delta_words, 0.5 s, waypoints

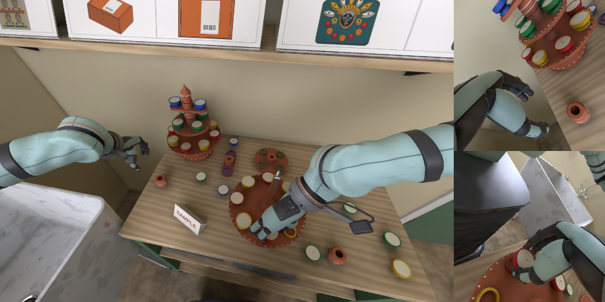R 92 402 123, 1 100 0, -96 1 -29, 31, tips 13 17 104, 18 61 105, 3 62 105. L -262 405 335, 0 100 0, -5 0 -100, 49, tips 13 -9 104, 18 -70 106, 3 -70 105. Base. Camera 1289, -1 74 67, 100 1 0

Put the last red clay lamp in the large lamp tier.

R left 6 down 6 away 1 tipaway 0 close 15t501512497i500492498m500496499 L right 0 close 1t500500500i500501500m500501500 B500500500
